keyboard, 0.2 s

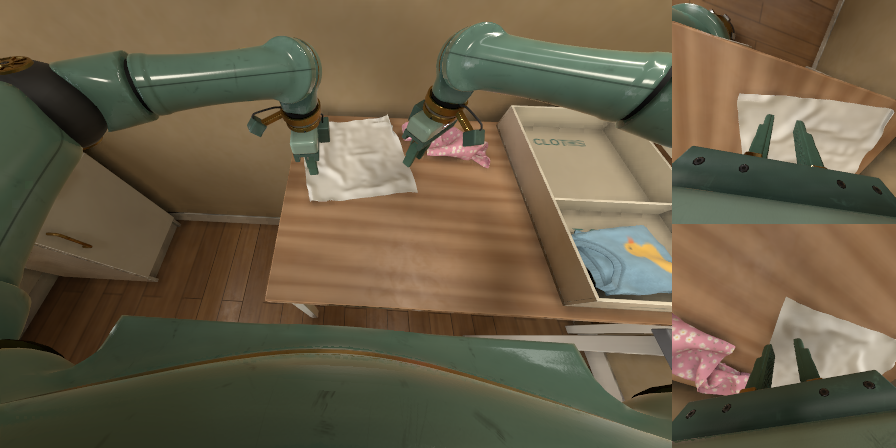R 180 395 369, -7 100 3, -76 -3 -65, 28. L -52 403 357, 6 100 5, -3 -4 100, 28. Base. Head 3 64. Camera 459, 0 90 44, 100 0 0

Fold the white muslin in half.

R> d1 f5 s8 q8 l1 L> f3 s8
